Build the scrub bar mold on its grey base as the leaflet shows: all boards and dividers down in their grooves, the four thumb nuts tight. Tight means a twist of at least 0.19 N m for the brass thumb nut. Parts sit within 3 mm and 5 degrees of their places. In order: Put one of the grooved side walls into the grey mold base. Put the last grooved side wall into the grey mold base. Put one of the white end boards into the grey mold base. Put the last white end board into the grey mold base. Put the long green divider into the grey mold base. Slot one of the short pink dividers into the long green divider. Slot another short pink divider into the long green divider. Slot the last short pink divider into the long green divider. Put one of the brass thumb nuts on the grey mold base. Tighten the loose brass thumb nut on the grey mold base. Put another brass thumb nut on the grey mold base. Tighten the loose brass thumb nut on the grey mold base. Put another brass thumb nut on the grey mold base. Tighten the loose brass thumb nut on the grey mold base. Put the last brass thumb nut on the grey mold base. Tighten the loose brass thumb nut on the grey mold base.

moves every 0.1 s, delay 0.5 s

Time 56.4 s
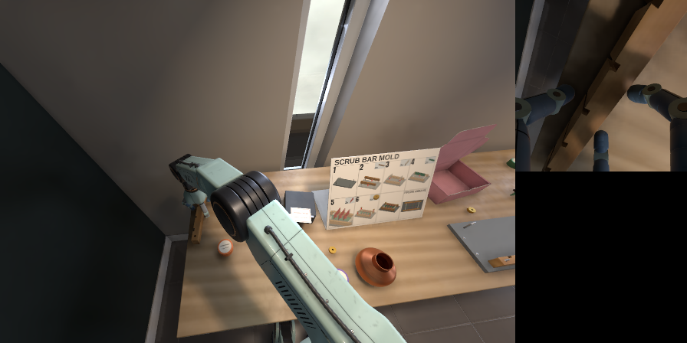C550 R441681353500600500600500505065t500459647i535520646m465520647e495578296 E508550

Rt500503499i499499499m502499499
Rt500507498i496497498m505496498
Rt500510496i493495496m507495496
Rt500509497i493495497
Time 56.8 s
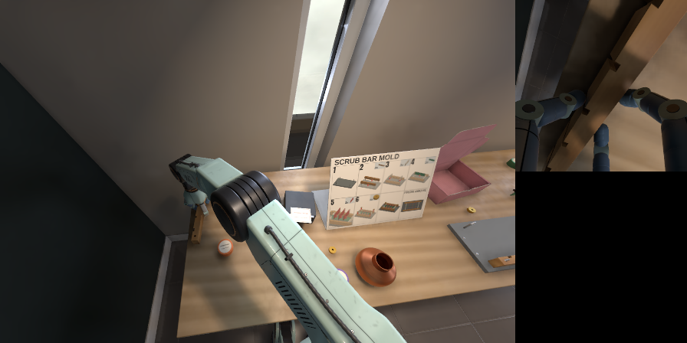C550 R441681352500600500600500505039t500473647i525514646m476514647e495578296 E508550

Rt500509497
R500500500t500508497m505495498
hold
R500498500
R500489500
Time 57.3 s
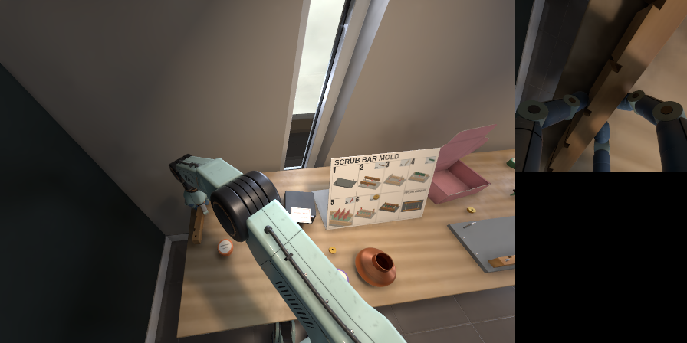C550 R441681352500600500600500505030t500476647i519512646m481512646e495578296 E508550

R500477500500499500500
R500463500500491500500
R501455499500482500500
R506455497500476500500
R512460494500472500500m502494498
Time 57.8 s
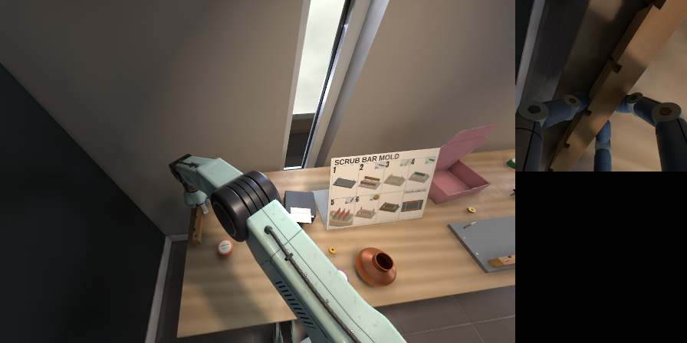C550 R441680352500600500600500505027t500477647i517512645m484512645e495578296 E508550

R523467489500471500500
R534475485499472499500
R542482481499474499500i498494498
R545487479500475499500
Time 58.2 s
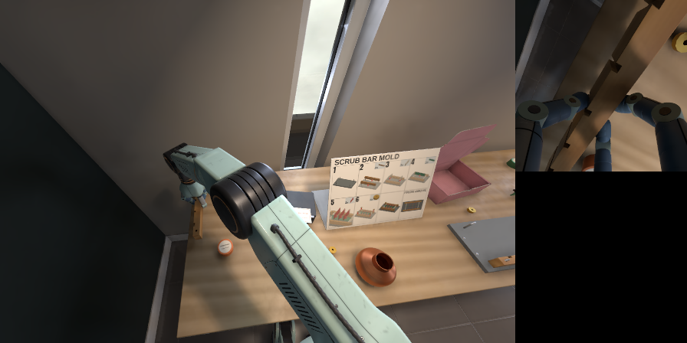C550 R442666352500600500598500519027t500477647i516512645m484512645e497568294 E508550

R545491479500476500500
R546492479499475500500
R546492479499474499500
R543492480500475499500
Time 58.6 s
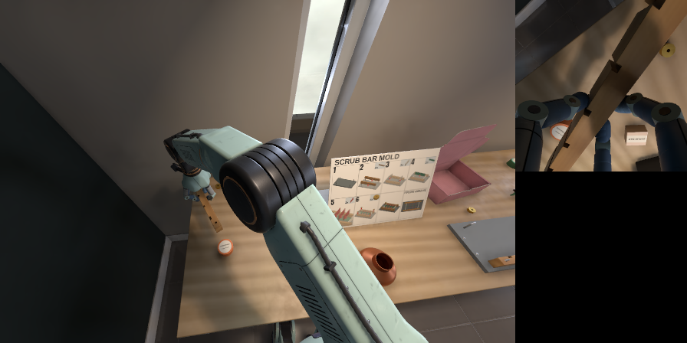C550 R451651348500600501581500558026t500477647i516512645m484512645e505551290 E508550

R536493483500480499500
R526495488499486499500t500509497i499495499m501493499
R512498495499493499500
R503499499
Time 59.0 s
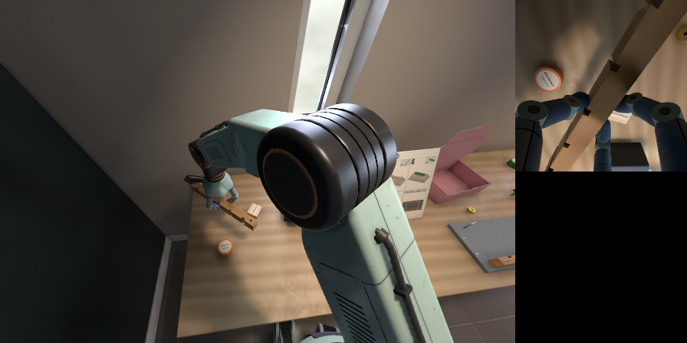C550 R471647339499600501553499585026t500476647i516511645m484512645e518534283 E508550

Rt500509497i497496499m504496498
hold
hold
hold
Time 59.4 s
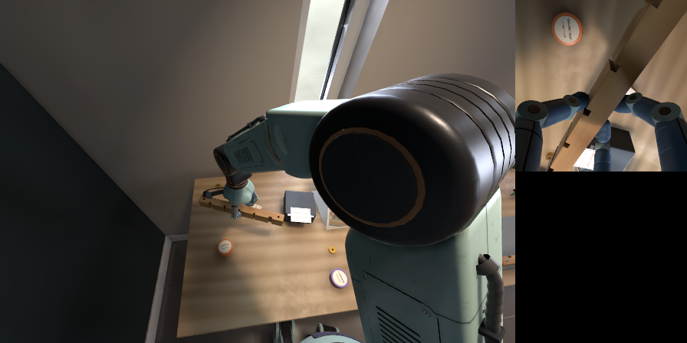C550 R487644332500600502525499597026t500476647i516511645m484512645e527526276 E508550

B500498500
B500496500
B501495500
B501493500
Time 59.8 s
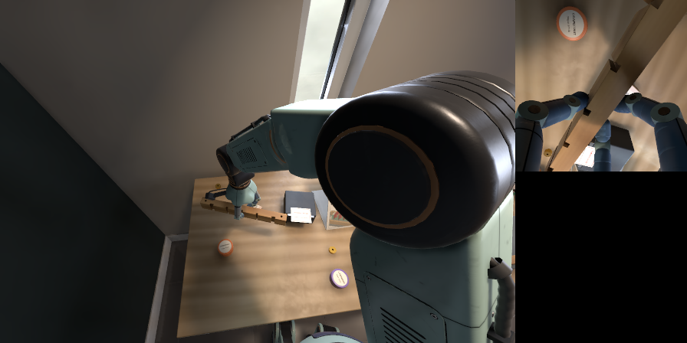C550 R488644331500600501523499597026t500476647i516512645m484512645e528525276 E508550

B501491500
Ri496495498m503494498 B501490500
B501489499
B501487499
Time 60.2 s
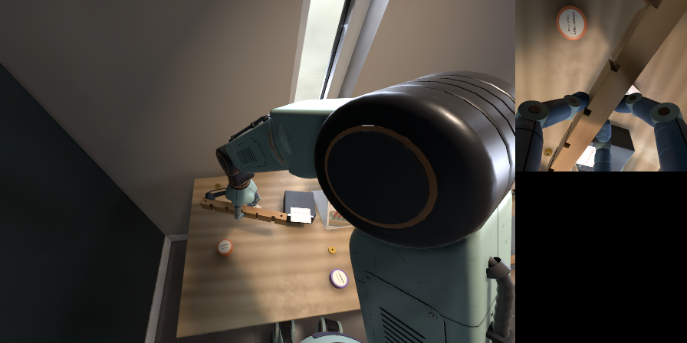C550 R488644331500600501523499597026t500477647i516512645m484512645e528525276 E508550

B501485500
B501484500
B501483500
B501481499
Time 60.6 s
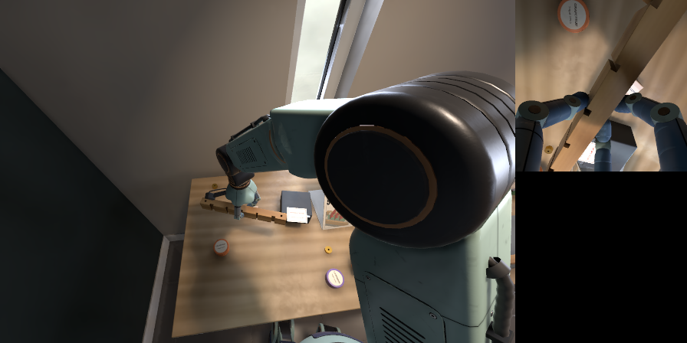C550 R488644331500600501523499597026t500476647i516512645m484512645e528525276 E508550

Rt500508497i498496498m502494498 B502479499
B502478500
B502477500
B502476499
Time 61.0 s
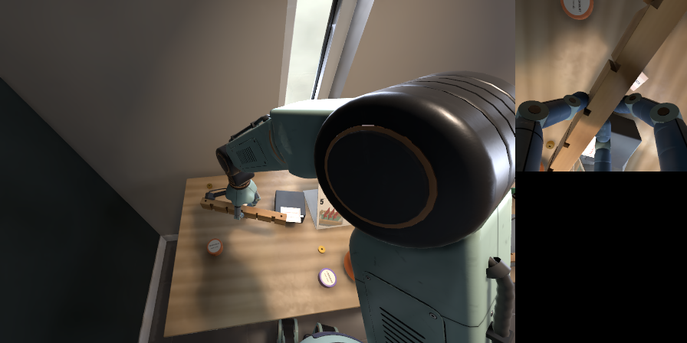C550 R488644331500600501523499597026t500476647i516512645m484512645e528525276 E508550

B502475499
B502473499
B502472500
B502471500
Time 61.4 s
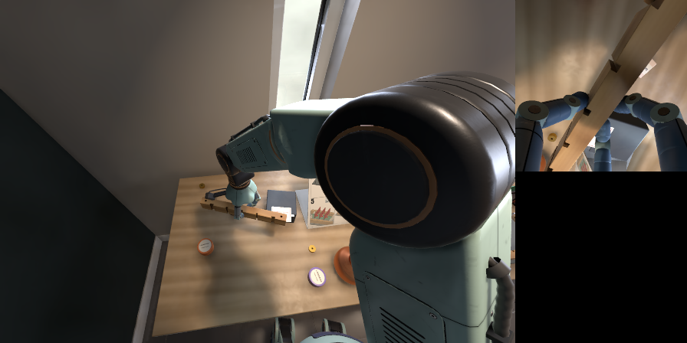C550 R488644331500600501523499597026t500476647i516512645m484512645e529525276 E508550

B503470499
B503469499
B503468499
B502467499
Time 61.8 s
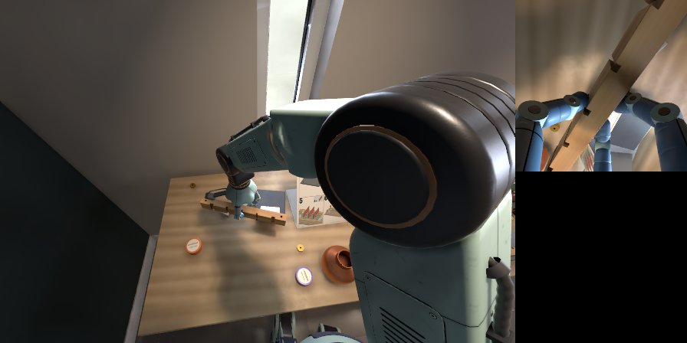C550 R488644331500600501523499597026t500476647i516512645m484512645e528525276 E508550

B502466499
B503465499
B503464499
B503463500
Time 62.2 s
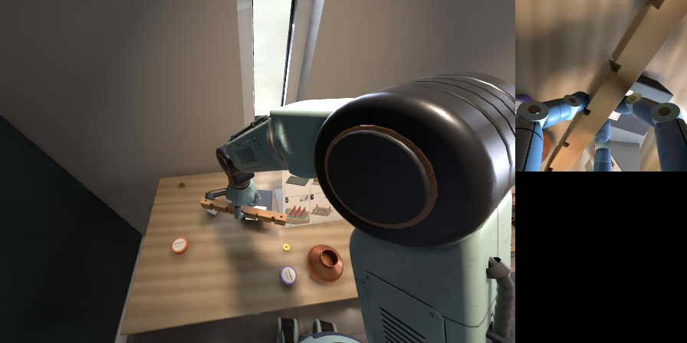C550 R488644331500600501523499597026t500476647i516512645m484512645e528525276 E508550

B503463500
B503462499
B503462499
B503462499
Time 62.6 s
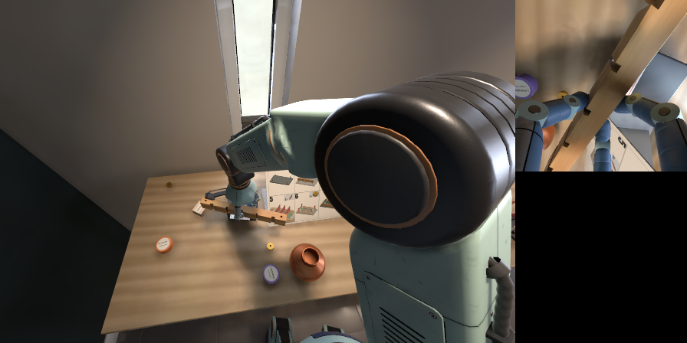C550 R488644331500600501523499597026t500476647i516512645m484512645e528525276 E508550

B503461499
B503460499
B504460499
B504459499
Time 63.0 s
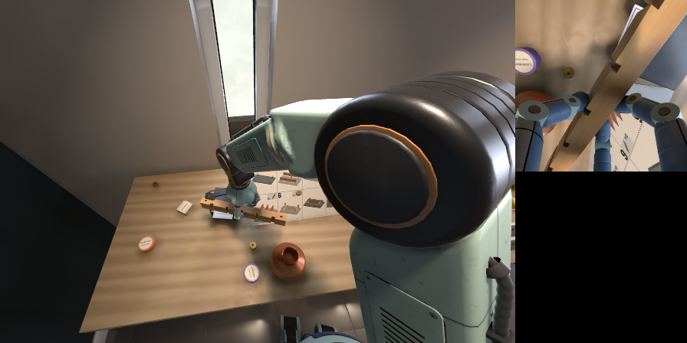C550 R488644331500600501523499597026t500476647i516512645m484512645e528525276 E508550

B503459499
B503459499
B503460499
B503459499
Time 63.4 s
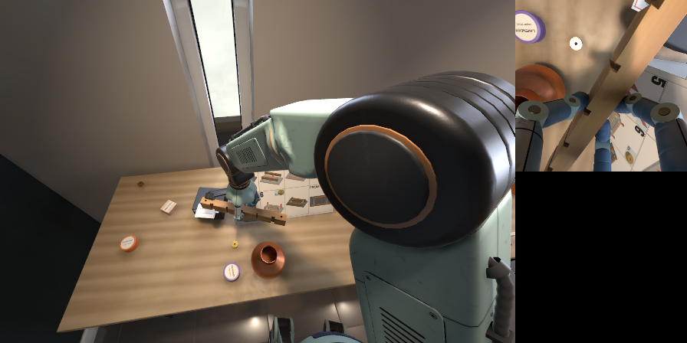C550 R488644331500600501523499597026t500476647i516512645m484512645e528525276 E508550

B503460499
B504459499
B504459499
B503460499
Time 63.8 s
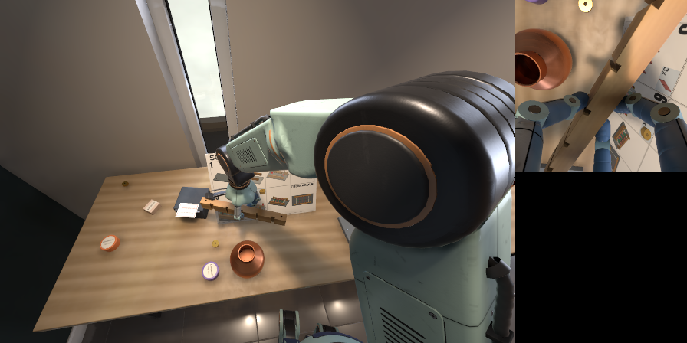C550 R488644331500600501523499597026t500476647i516512645m484512645e528525276 E508550

Ri498495498m502493498 B503461499
B503461499
B503462499
B503461499
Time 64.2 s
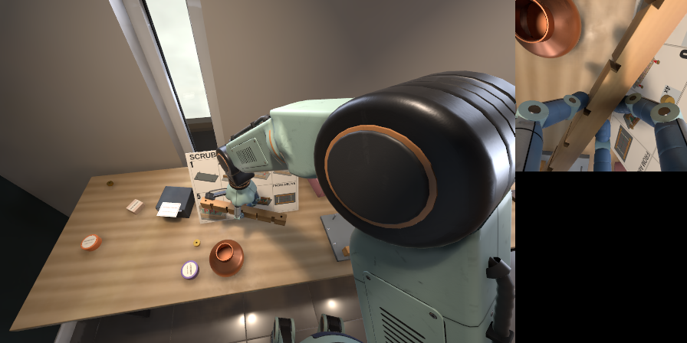C550 R488644331500600501523499597026t500476647i516512645m484512645e528525276 E508550

B503461499
B503462500
B503464500
Ri499495499m502494498 B503464499
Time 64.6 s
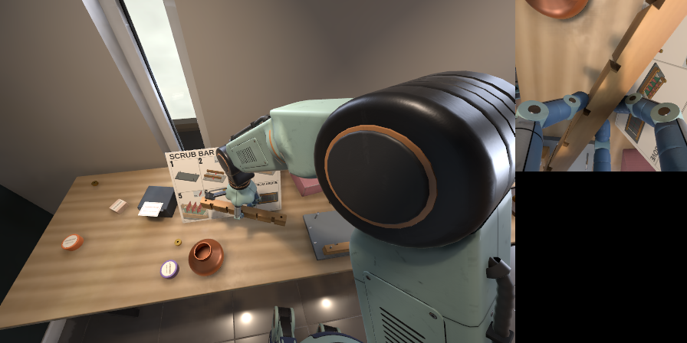C550 R488644331500600501523499597026t500476647i516511645m484511645e528525276 E508550

B503465499
B503466499
B503467499
B502468499
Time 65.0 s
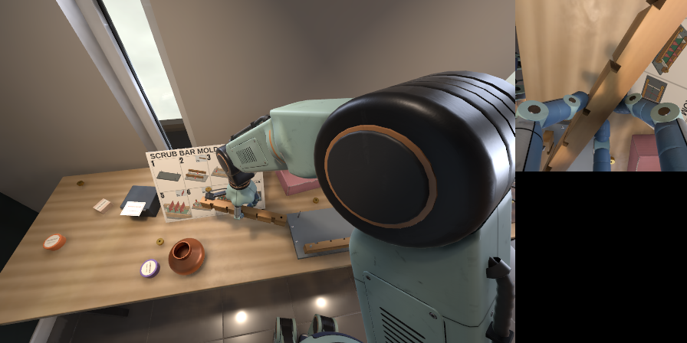C550 R488644331500600501523499597026t500476647i515511644m484511645e527525276 E508550

B502469499
B503469499
B503471500
B502471500
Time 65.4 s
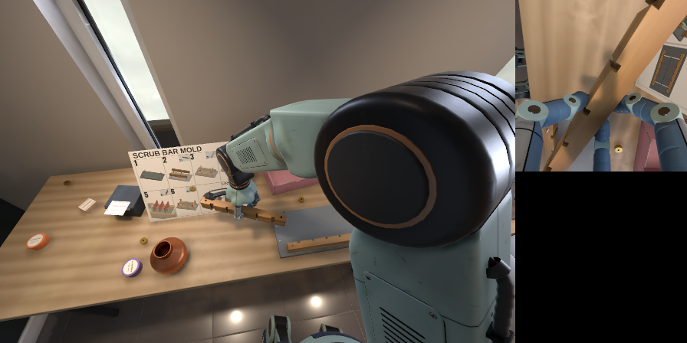C550 R488644331500600501523499597026t500476647i516511645m484511645e527525276 E508550

B502473499
B502474499
B502475500
B502476500
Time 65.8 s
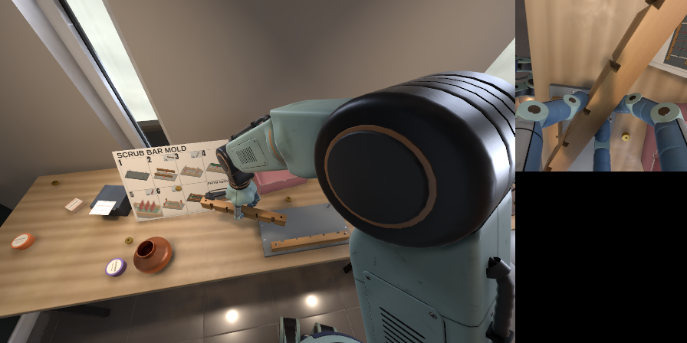C550 R488644331500600501523499597026t500476647i516511645m484511645e528525276 E508550

B502478499
B502479499
B502480500
Ri500494499 B501482500
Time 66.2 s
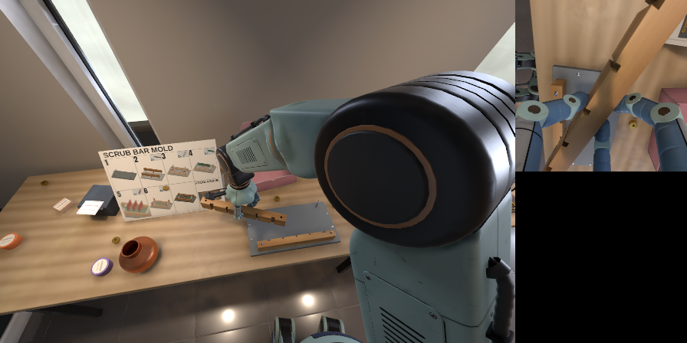C550 R488644331500600501523499597026t500476647i516511645m484511645e527525276 E508550

B501484499
B501485499
Ri497497498m504496498 B501486500
B501488500
